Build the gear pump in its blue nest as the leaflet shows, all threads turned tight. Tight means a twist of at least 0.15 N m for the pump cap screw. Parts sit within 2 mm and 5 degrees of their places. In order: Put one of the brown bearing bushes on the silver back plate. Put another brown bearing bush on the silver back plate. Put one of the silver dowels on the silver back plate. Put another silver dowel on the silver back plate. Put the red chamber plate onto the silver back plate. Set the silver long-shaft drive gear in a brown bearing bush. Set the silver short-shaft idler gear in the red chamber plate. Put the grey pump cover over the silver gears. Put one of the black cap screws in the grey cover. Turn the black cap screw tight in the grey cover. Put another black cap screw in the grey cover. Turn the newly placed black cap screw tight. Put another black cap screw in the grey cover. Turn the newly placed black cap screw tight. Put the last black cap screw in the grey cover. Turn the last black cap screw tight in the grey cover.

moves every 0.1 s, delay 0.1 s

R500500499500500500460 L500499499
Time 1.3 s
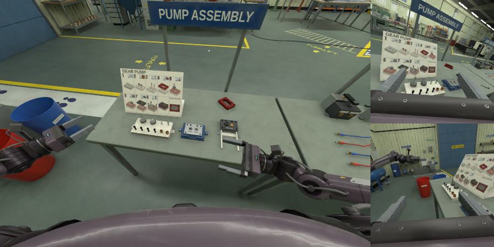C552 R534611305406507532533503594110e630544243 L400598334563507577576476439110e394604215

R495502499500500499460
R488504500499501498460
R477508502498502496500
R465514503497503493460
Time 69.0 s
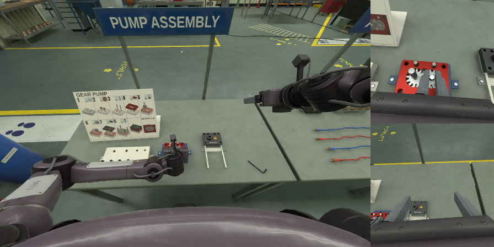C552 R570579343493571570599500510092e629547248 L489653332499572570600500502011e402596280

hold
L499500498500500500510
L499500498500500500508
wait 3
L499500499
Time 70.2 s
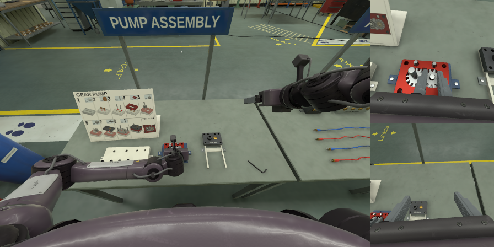C552 R570579343493571570599500510092e629547248 L489653332499572570600500502019e402596280

L504472501
L508466503500501500540
L513474505500506500540
L517487507500511499540
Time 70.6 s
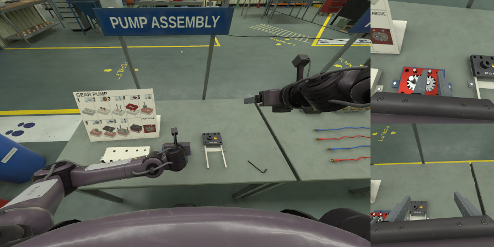C552 R570579343493571570599500510092e629547248 L493640334501572569600500498019e403601275

L518495508501515499540
L516498506501517499540
L516499505501518499540
L517500505501518499540e510518478
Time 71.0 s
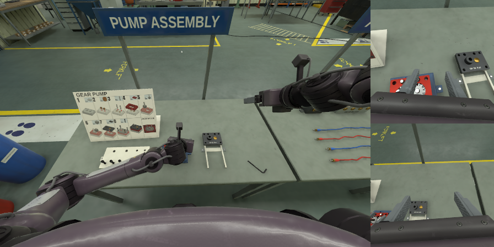C552 R570579343493571570599500510092e629547248 L499639337517572568597499477059e405607270

L518501506501518499537e514516483
L519502507501518499500e515513490
L520502507501518499500e515509498
L521503507501518499500e515506504
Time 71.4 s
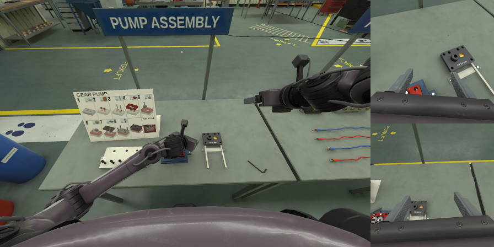C552 R570579343493571570599500510092e629547248 L509640340538570560585499448095e412614263

L521503507501518499500
L521503507501518499500
L521503506501518499500
L520503506501518499500
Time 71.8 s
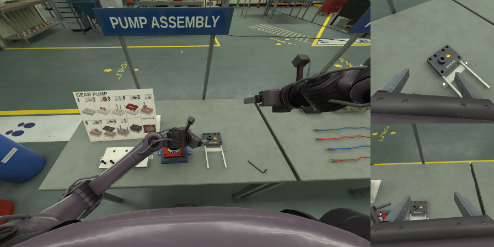C552 R570579343493571570599500510092e629547248 L519641344554569548568499427096e418614268

L520503506500518499500
L520503506500518499500
L520503506501517499500
L519503506501517499500e519491521
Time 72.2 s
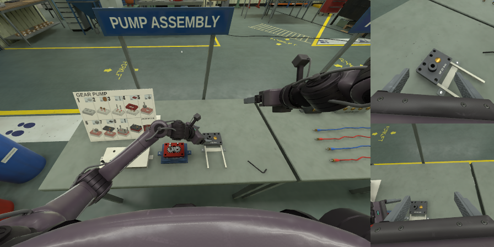C552 R570579343493571570599500510092e629547248 L527643346565568534548499412096e422611275

L519502505501518499500
L518502505501518499500
L516503504501518499500
L514505503500517499500
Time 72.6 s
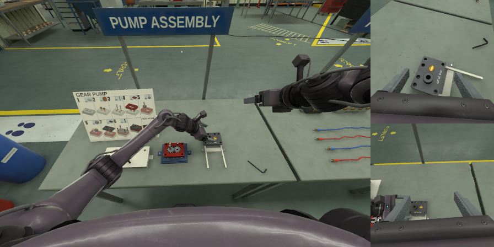C552 R570579343493571570599500510092e629547248 L537645349573567514519499402096e433604287

L514507504500515500500
L513510504501511500500
L508513502501506500500
L503514500
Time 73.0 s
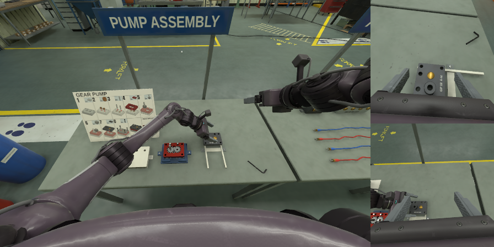C552 R570579343493571570599500510092e628547248 L542650351575567501502500400096e441598293

L500509499
hold
hold
hold
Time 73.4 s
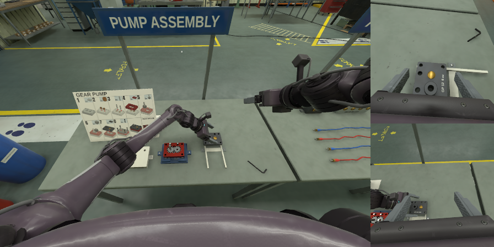C552 R569578343493571570599500510092e629547248 L543652351575566501502500400096e443598294

L499504499
L499510499
L499516499500500499500
L498519499
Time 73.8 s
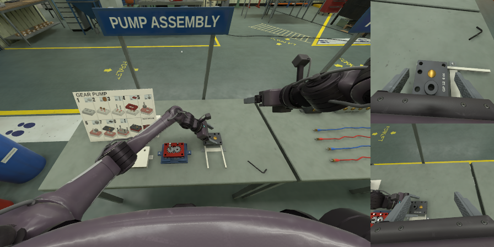C552 R570579343493571570599500510092e629547248 L543657351575566501502500400096e444598293

L499516499
L499512499
hold
L499501498
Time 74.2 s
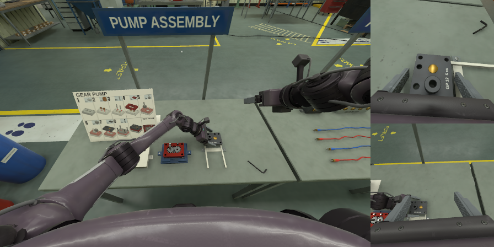C552 R570579343493571570599500510092e629547248 L543663351575566501502500400096e446599293

hold
L499499498500500500473
hold
hold
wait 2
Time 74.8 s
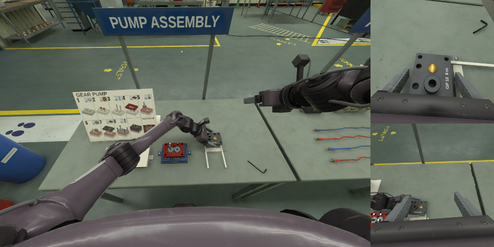C552 R570578343493571570599500510092e629547248 L543663351575566501502500400087e446599293

hold
hold
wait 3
L497491498
L493483497
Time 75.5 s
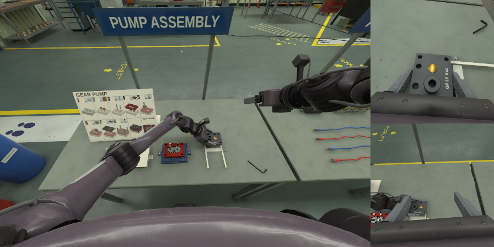C552 R570579343493571570599500510092e629547248 L543663351575566501502500400082e445599293

L484473494
L472467488
L460469483
L456473481
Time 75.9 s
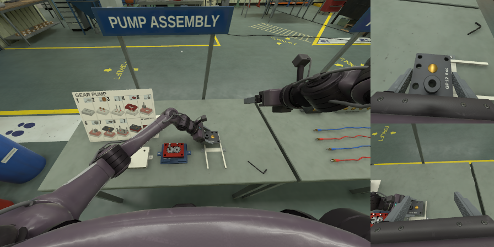C552 R569579342492571570599500510092e628547247 L533653347574567501502500400082e430601289

L454477481
L456476482
L456476483e467499482
L455477482e468498481
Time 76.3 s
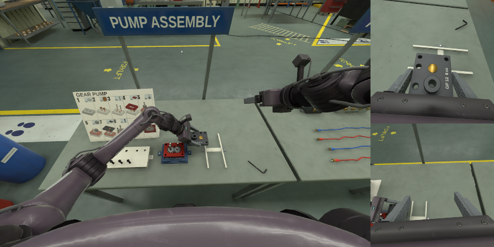C552 R570578342493571570599500510092e629547247 L514644340575567501502500400082e413602281

L454477481e465493482
L455478481e461483484
L457483483e464481483
L462491485e472486482
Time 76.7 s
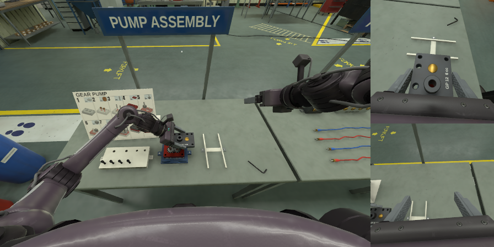C552 R570578342492571570599500510092e629547247 L494636333574567501502500400082e396597272

L476502491
L491509497
L499507499
hold
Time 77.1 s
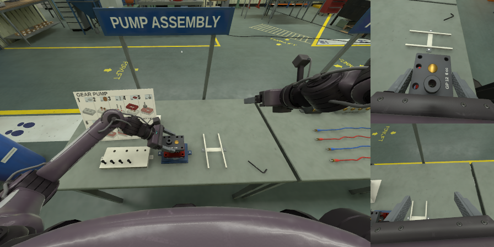C552 R570578343493571570599500510092e630547248 L486639330575566501502499400082e392596268

hold
hold
hold
hold
